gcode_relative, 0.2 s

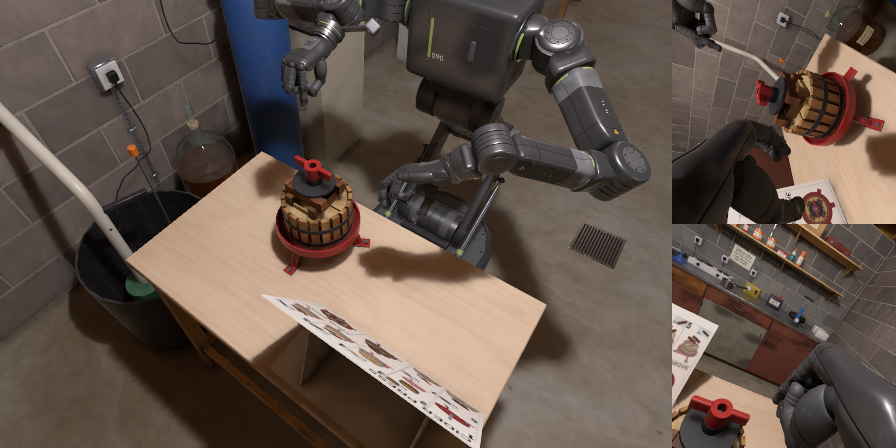R 514 -133 384, 45 13 -88, 89 -11 44, 0, tips 21 44 80, 18 47 124, 6 44 75, -10 40 66, -22 39 60. L 540 143 253, 49 -7 -87, -6 99 -12, 51, tips 15 -14 124, 24 -80 125, 6 -80 125, -10 -40 66, -22 -39 60. Base. Camera 1081 420 949, -48 -41 -78, -61 79 -3

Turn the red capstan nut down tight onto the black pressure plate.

M2
